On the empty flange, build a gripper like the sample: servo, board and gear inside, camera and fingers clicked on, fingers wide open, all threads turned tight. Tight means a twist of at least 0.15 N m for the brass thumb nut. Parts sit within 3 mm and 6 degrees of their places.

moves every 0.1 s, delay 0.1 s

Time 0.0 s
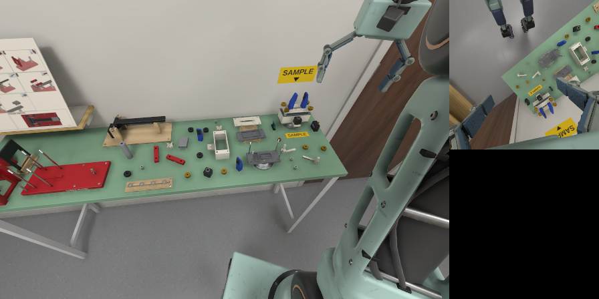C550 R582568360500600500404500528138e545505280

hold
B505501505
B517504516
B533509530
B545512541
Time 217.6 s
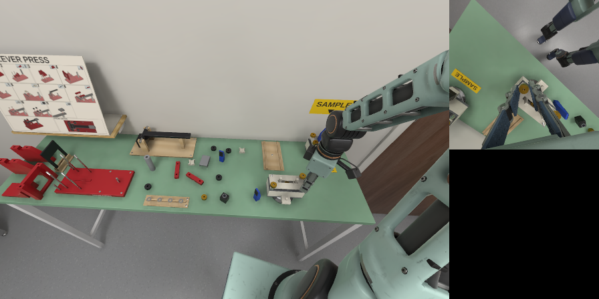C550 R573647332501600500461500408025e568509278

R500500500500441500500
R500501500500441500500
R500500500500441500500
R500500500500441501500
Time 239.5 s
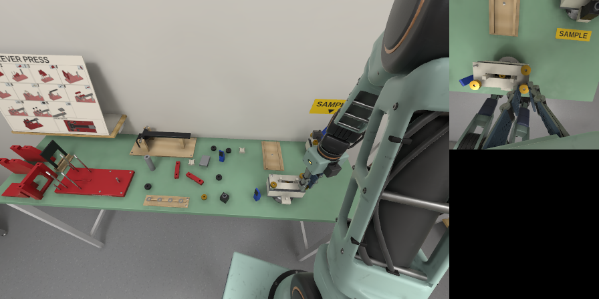C550 R573648332500600500596500527020e543508287

R500500500500512500500
R500500500500512500500
R500500500500508500500
hold
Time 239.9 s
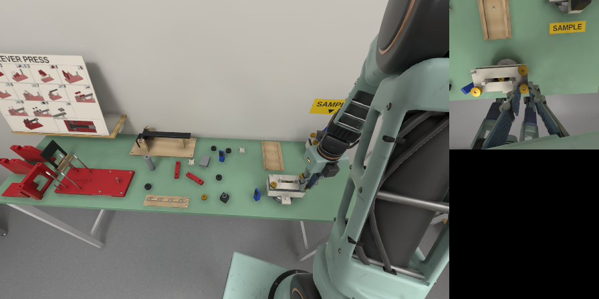C550 R573648332500600500599500513020e542509288

hold
R500500500500501500514
hold
hold
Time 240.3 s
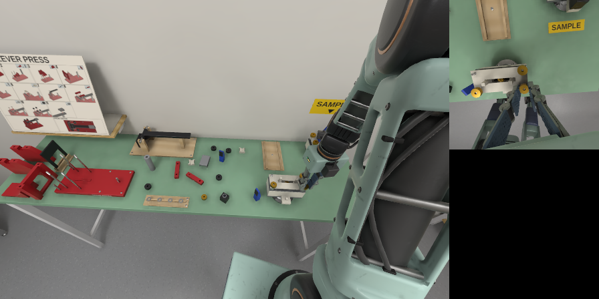C550 R573648332500600500599500512029e542509288

hold
hold
hold
R499490500500499500500
R497479500500497500500
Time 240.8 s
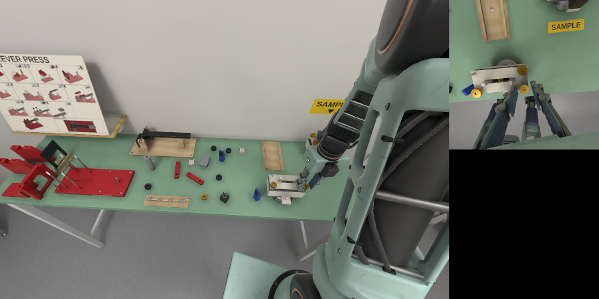C551 R573646332500600500599500512034e542508286

R490472500500490500500
R482473500500480500500
R471483501500468500500
R463495500499458500500
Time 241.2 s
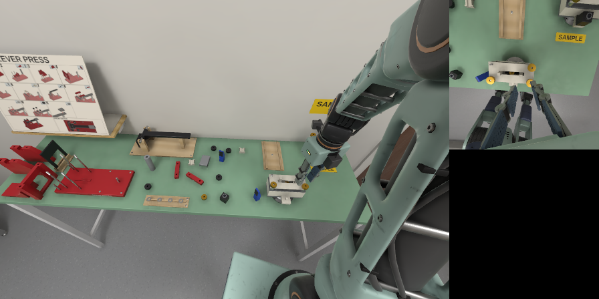C550 R565636333500600501591500541034e541503275

R458501501499453500500
R455503501500450500500
R456503500500451500500
R456503500500451501500
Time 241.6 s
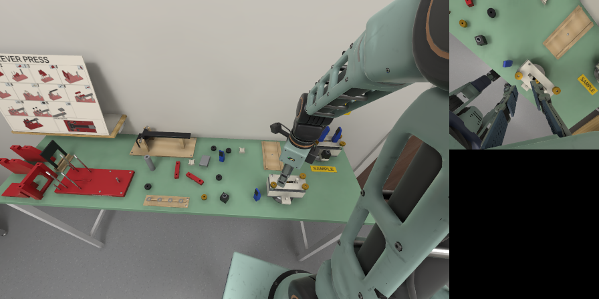C550 R546637333501600500540499592034e538503273

R456503500500451501500
R457503500500451501500
R456503500499450501500
R457503501499451500500
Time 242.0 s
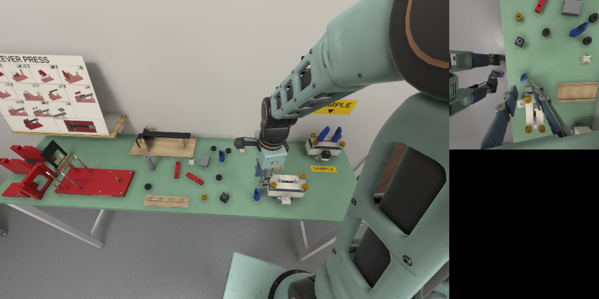C550 R527638333501600500466500594034e535503274

R456503501500451501500
R456503500500451501500
R457503501500451501500
R456503501500450501500
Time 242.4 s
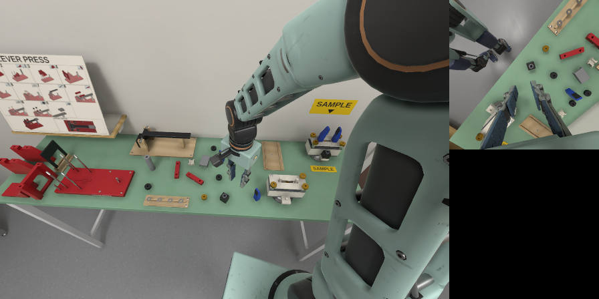C550 R508639333501600500411501545034e531505278

R456503500500450501500
R457504500500451501500
R460510501500455501500
R465517501500461500500
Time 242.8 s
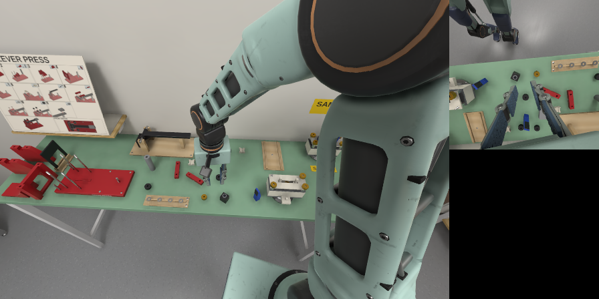C550 R491641333501600500402501481034e527508283

R474528500500471500500
R485535500500483501500
R494533500500492501500
R499525500
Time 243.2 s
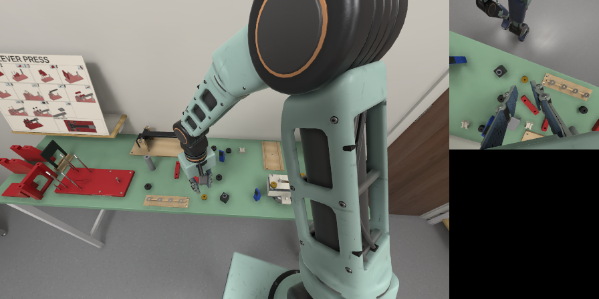C551 R481655333501600500417501445034e519516295

R500513500
hold
hold
R500500500
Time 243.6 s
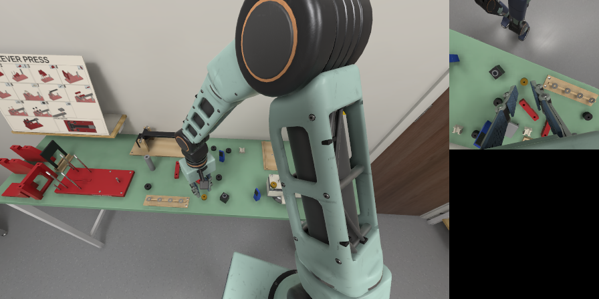C550 R481658333501600500417501445034e518518297

hold
R500504500
R500511500
R500518500
R500522500
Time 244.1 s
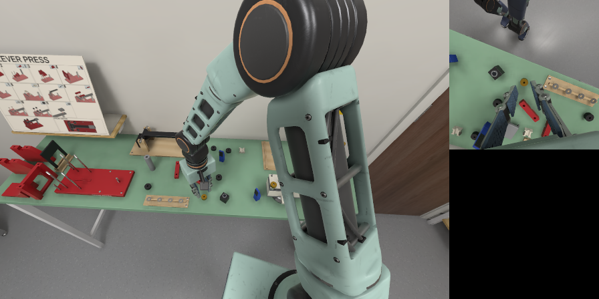C550 R481662333501600500417501445034e516520300

R500522500
R501518500
R501512500
hold
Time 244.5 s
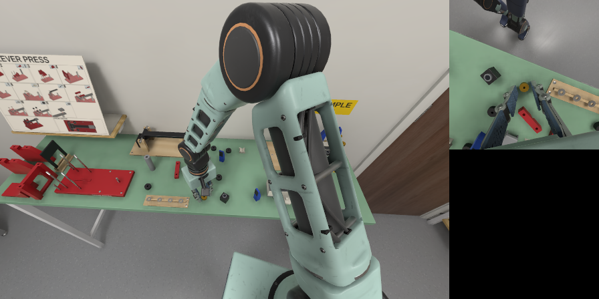C551 R481670333501600500417501445034e514524303

hold
hold
R500500499
R500500500500500500478
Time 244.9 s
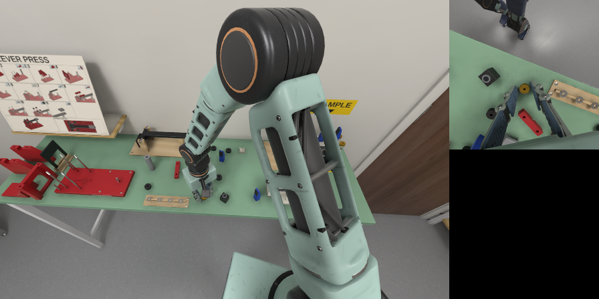C550 R481671333501600500417501445034e513525304

R500500500
hold
hold
hold
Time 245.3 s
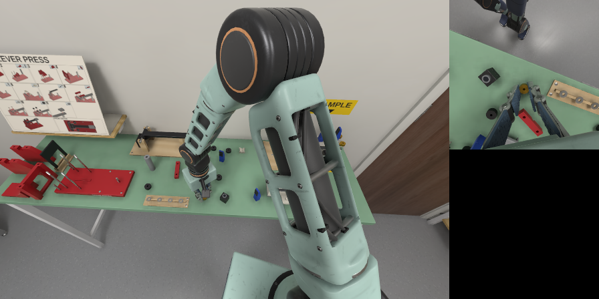C550 R481671333501600500417501445020e513525304

hold
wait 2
R500495500
R500485500
R500472500
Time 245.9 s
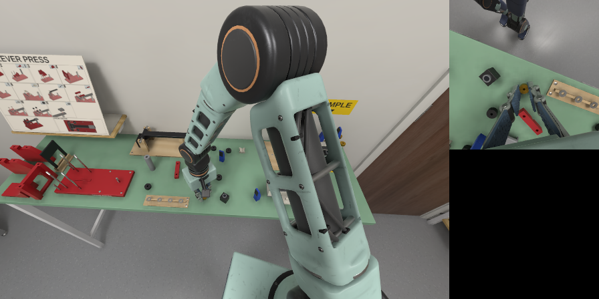C551 R481668333501600500417501445020e514523302

R500460500
R501453500500498500500
R504451501500494500500
R512458502499485500500
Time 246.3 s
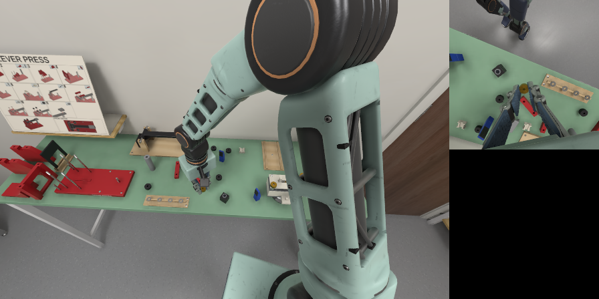C550 R482649333500600501419501441020e523513292

R521469504499473500500
R530482506499462500500
R535493506499456500500
R537499507500453500500
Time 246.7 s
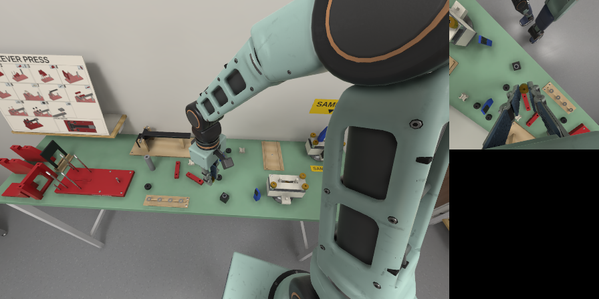C550 R494640335500600500459500409020e534509287

R538501507500450499500
R538500507500450499500
R537500506500451500500
R538500507500451500500
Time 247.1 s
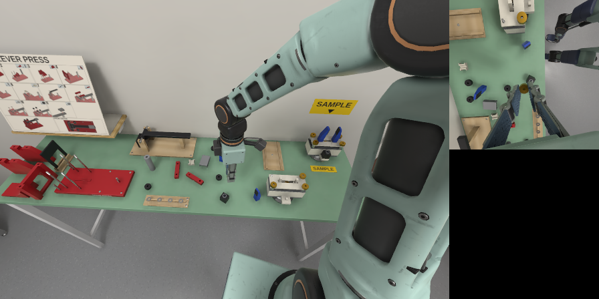C551 R511640338500600500532500405020e545508287

R538500507500451500500
R538500507500451499500
R537500506500451499500
R537500506500451500500
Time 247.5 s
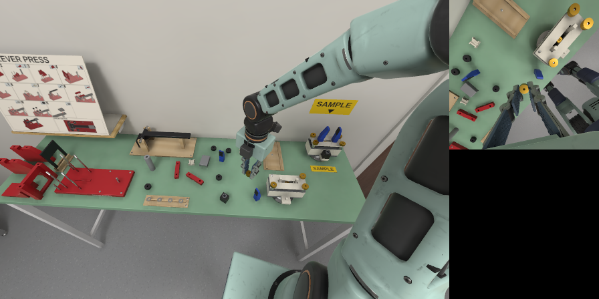C550 R527640341501600500588499452020e557509286

R537500507500451500500
R536501507500454500500
R531501505500460500500
R522503504500470500500e532512499
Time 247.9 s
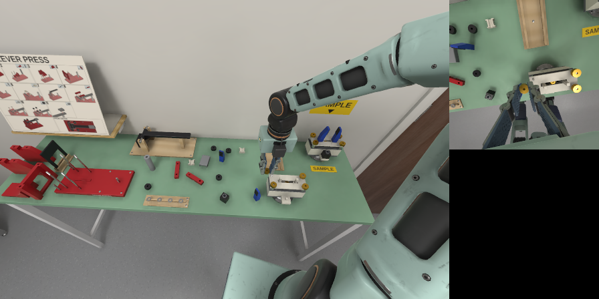C550 R541640344500600499599500511020e567512285

R512508503500482499500e530515505
R507510502500491499500e519512506
hold
hold
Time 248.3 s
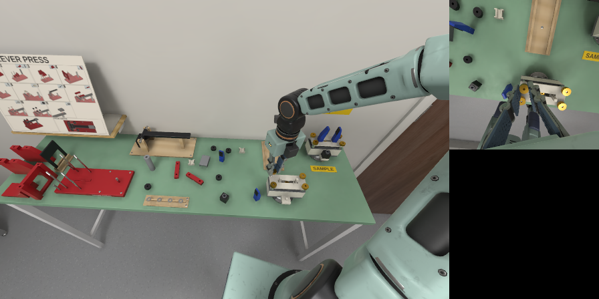C551 R546643345501600499594499535020e579517287

hold
hold
R500502500
R500504500500500501500e506504502
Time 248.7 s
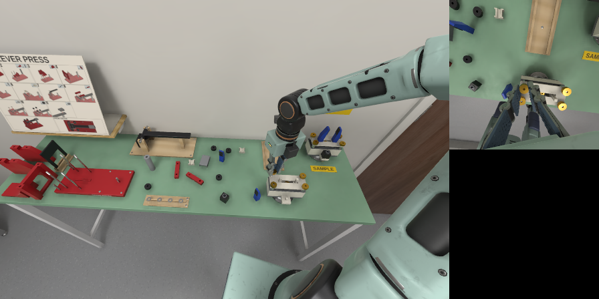C550 R546643345501600500594499535020e579517287

R500505500e508506503
R500505500e507506503
R499506500e506506504
R500505500e504504504
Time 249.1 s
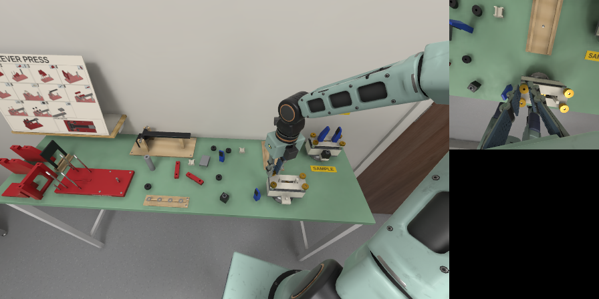C550 R546646345501600500594500535020e582520288

R500505500e502503503
R500505500e501503503
Re500501502
R500500500
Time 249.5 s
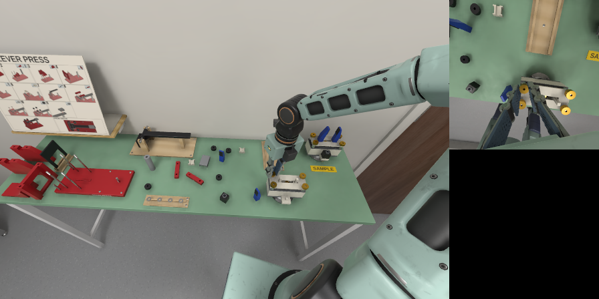C550 R546647345501600500594500535020e582521289

hold
hold
hold
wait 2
R500500500500525500507
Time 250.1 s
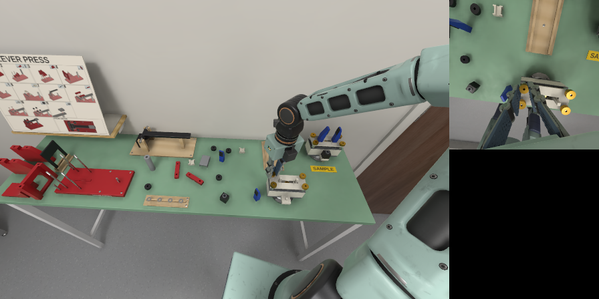C550 R546647345500600500594500535020e582521289

R500500500500550500500
R500500500500557499500
R500500500500558499500
R500500500500560499500
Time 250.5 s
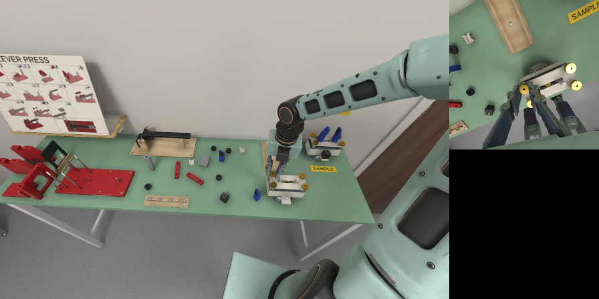C550 R546647345500600500590500456020e573516289

R500500500500559499500
R500500500500559499500
R500500500500558499500
R500500500500558500500
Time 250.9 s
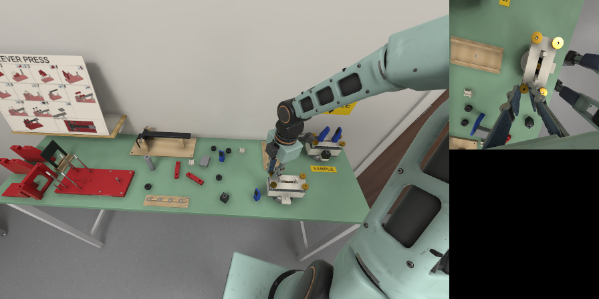C550 R546647345501600500521500402020e563512289

R500500500500559500500
R500500500500559500500
R500500500500559499500
R500500500500560499500
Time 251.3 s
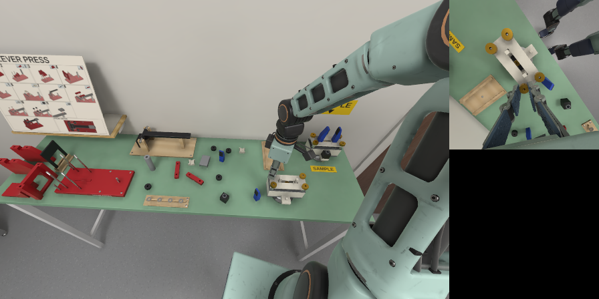C550 R546647345501600500437500422020e556511289

R500500500500559500500
R500500500500559500500
R500500500500558500500
R500500500500559500500
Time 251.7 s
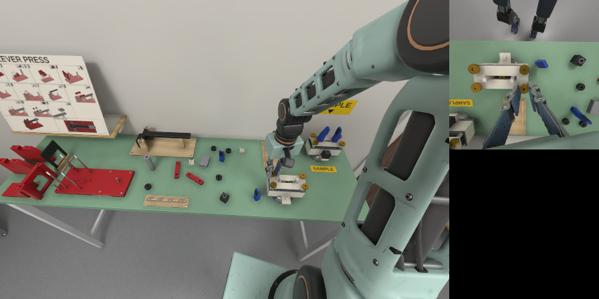C550 R546647345500600500400500501020e549510289

R500500500500558500500
R500500500500559499500
R500500500500559499500
R500500500500558500500
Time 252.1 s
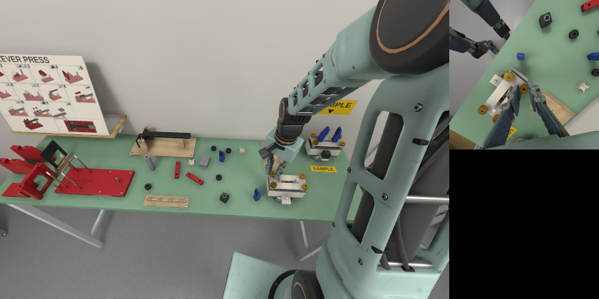C550 R546647345500600500438501578020e543510289

R500500500501560500500
R500500500500560499500
R500500500500558499500e489501500
R500500500500559500500
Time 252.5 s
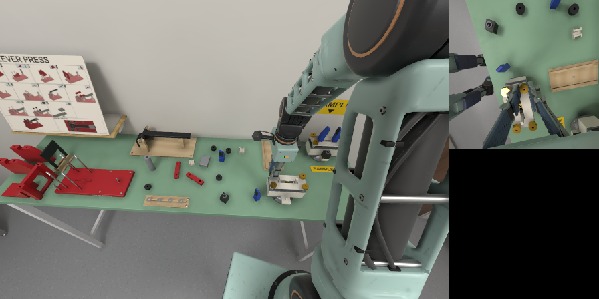C550 R546647345500600500512500599020e538510290

R500500500501559500500
R500500500500559499500
R500500500500559499500
R500500500500558500500
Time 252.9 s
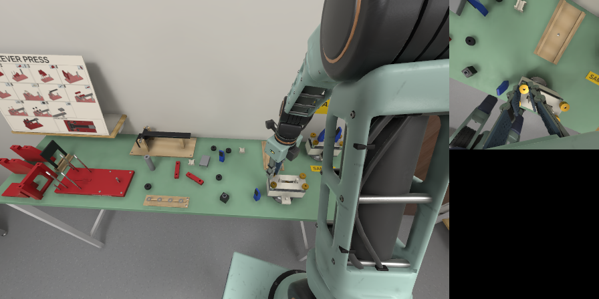C551 R546647345500600500590500543020e531510290

R500500500500555500500
R500500500500535499500
R500500500500512499500
hold
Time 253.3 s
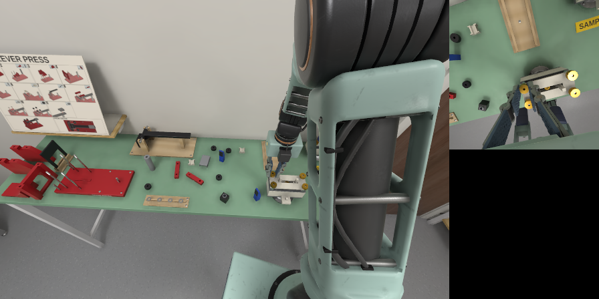C550 R546647345500600500600500492020e527511290

hold
R500500500500500501510
R500500500500500501505
R500500500500500500500
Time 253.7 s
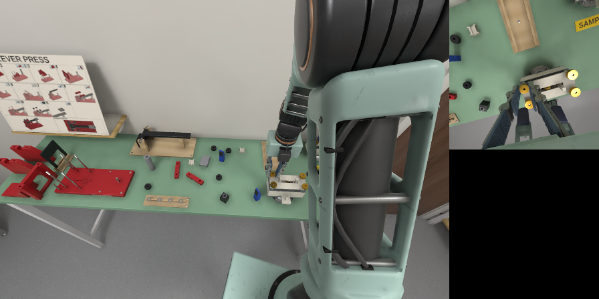C550 R546647345500600500600500491027e527511290

hold
hold
hold
R500500500500487500500
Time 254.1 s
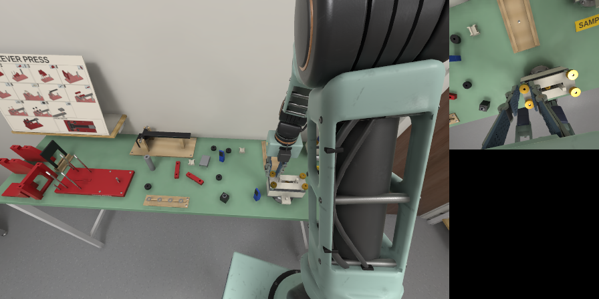C550 R546647345500600500600500491025e527511290

R500500500500463500500
R500500500500447500500
R500499500500442500500
R500500500500440500500
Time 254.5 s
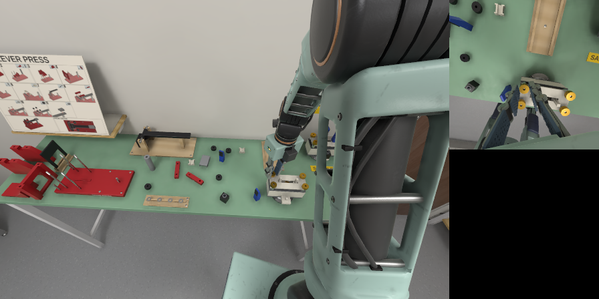C550 R546647345500600500582500557025e532510290

R500500500500441500500
R500500500500442500500
R500500500500441501500
R500500500499440501500
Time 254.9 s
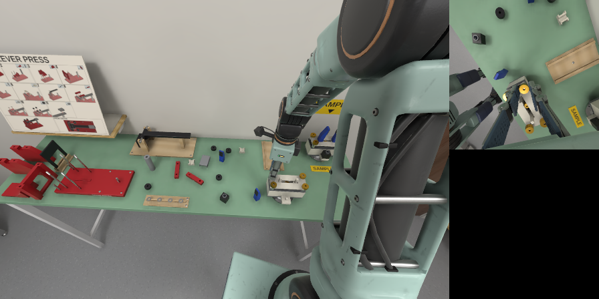C550 R546647345500600500505500600025e538510289

R500500500500442500500
R500500500500442500500
R500500499500441500500
R500500500500441500500
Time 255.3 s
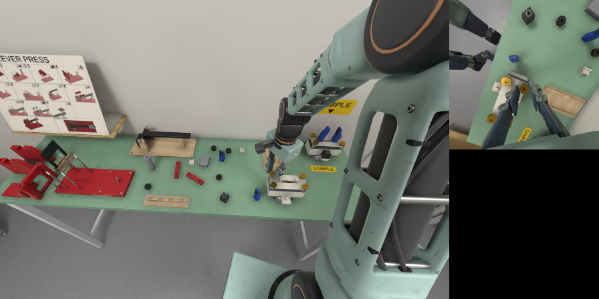C550 R546647345501600500426500567025e544509289

R500500500500441500500
R500500500499441500500
R500501500499441500500
R500500500500441501500
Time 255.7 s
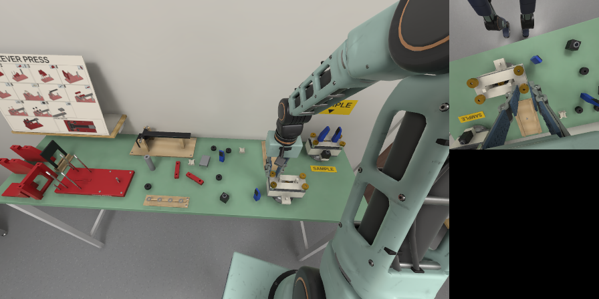C550 R546647345501600500401501483025e550510289

R500500500500442501500
R501500500500441500500
R500500501500441500500
R500500500500442500500
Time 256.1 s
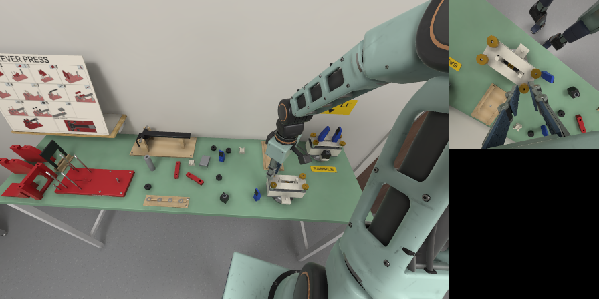C550 R546647345501600500451500413025e557511289

R500500500500441500500
R500500500500441500500
R500500500500440500500
R500500500500441501500
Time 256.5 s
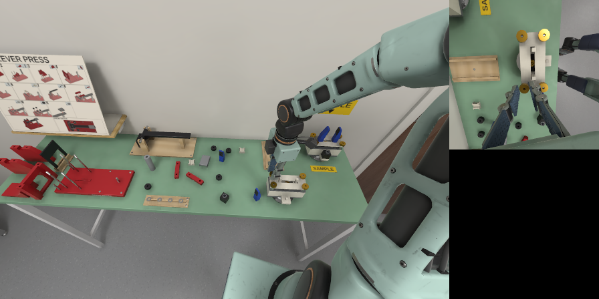C550 R546647345501600500538500408025e564512289

R500500500500441501500
R500501500500442500500
R500501499500441500500
R500500500500441500500
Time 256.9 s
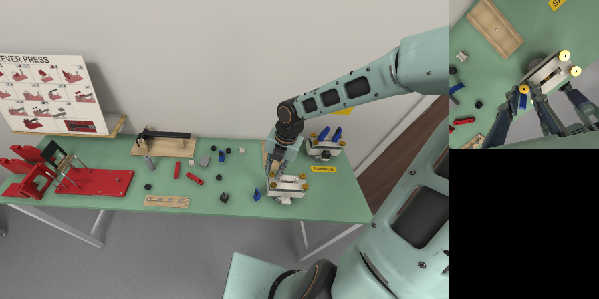C550 R546647345501600500596499472025e574516289

R500500500500441500500
R500500500500454500500
R500500500500478500500
R500500500500495500500
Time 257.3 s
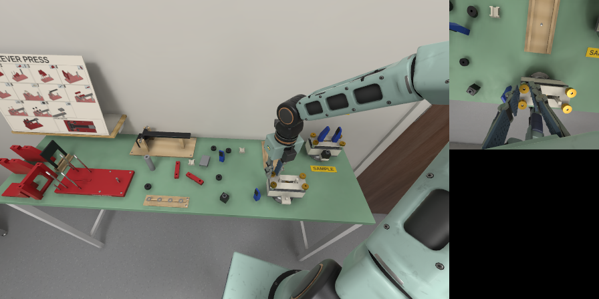C550 R546647345501600500594499534025e580519289

hold
hold
R500500500500500500492
hold
hold
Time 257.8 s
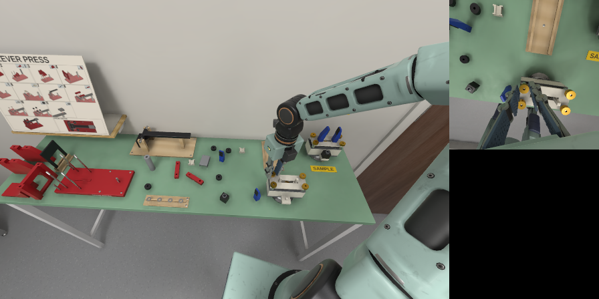C550 R546647345501600500593499536022e581520289

hold
R500500500500514500500
R500500500500538500500
R500500500500554500500
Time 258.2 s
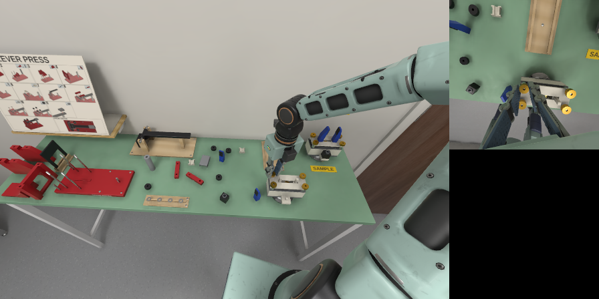C550 R546647345501600500598499520021e578518289

R500500500500559500500
R500500500500559500500
R500500500500559499500
R500500500500560499500
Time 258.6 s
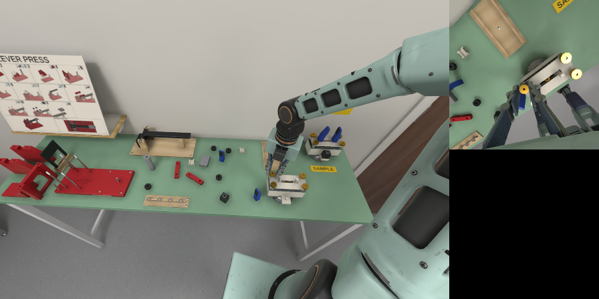C550 R546647345500600500577500437021e568514289

R500500500500558500500
R500500500500558500500
R500500500500559500500
R500500500499559499500
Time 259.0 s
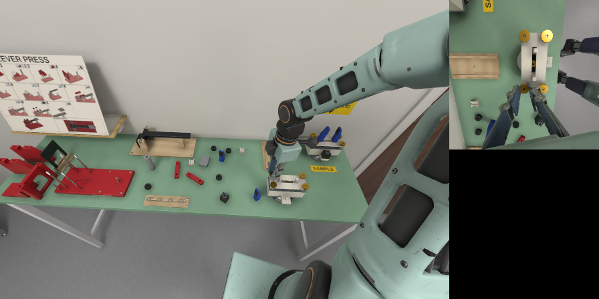C550 R546647345500600500511500401021e562512289

R500500500499559499500
R500500500500559500500
R500500500501559500500
R500500500500558500500
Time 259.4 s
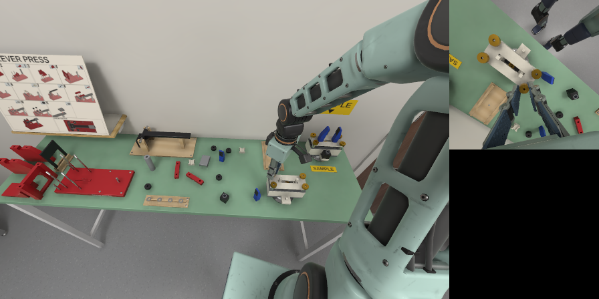C550 R546647345500600500421500438021e552510289

R500500500500559500500
R500500500500559500500
R500500500500560499500
R500500500499559500500
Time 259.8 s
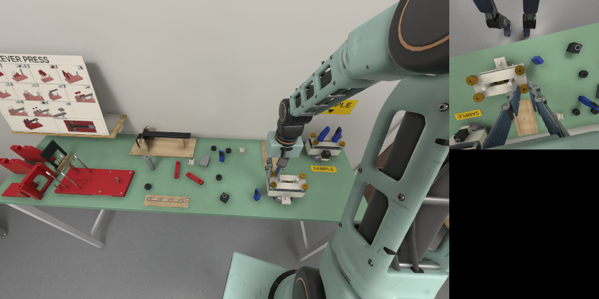C550 R546647345500600500403500524021e546510289

R500500500500558500500
R500500500500559500500
R500500500500559499500
R500500500500559499500
